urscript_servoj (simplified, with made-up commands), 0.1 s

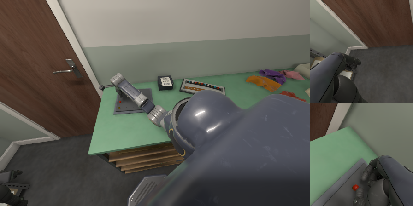R joints 25 48 -29 63 5 -73 28, 662 -333 37, 0 0 -100, 89 -45 0, 7, tips 18 31 107, 18 63 108, 6 43 74, -10 40 66, -22 39 59. L joints 60 54 -67 124 40 -98 38, 442 220 150, 0 0 -100, -100 0 0, 96, tips 15 12 123, 21 -106 124, 4 -106 125, -13 -107 122, -28 -104 102. Torso joints 559. Base. Head -50 48. Camera 85 -60 598, 43 -51 -75, -76 -65 0
right: servoj([0.4420, 0.8445, -0.5094, 1.0916, 0.0876, -1.2745, 0.4912])
right: rq_move(238)
right: set_thumb([0.018, 0.031, 0.107])
right: set_index([0.018, 0.063, 0.108])
right: set_middle([0.006, 0.043, 0.074])
right: set_ring([-0.010, 0.040, 0.066])
right: set_little([-0.022, 0.039, 0.059])
left: servoj([1.0543, 0.9374, -1.1760, 2.1631, 0.6942, -1.7169, 0.6584])
left: rq_move(0)
left: set_thumb([0.015, 0.012, 0.123])
left: set_index([0.021, -0.106, 0.124])
left: set_middle([0.004, -0.106, 0.125])
left: set_ring([-0.013, -0.107, 0.122])
left: set_little([-0.028, -0.104, 0.102])
set_torso([0.559])
set_base([0.000, 0.000, 0.0000])
set_head([-0.8672, 0.8412])

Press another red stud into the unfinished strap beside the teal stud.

right: servoj([0.4529, 0.8310, -0.5363, 1.0800, 0.0925, -1.2469, 0.5065])
right: rq_move(239)
right: set_thumb([0.018, 0.032, 0.107])
right: set_little([-0.021, 0.039, 0.059])
set_base([0.000, 0.000, 0.0002])
set_head([-0.8652, 0.8412])
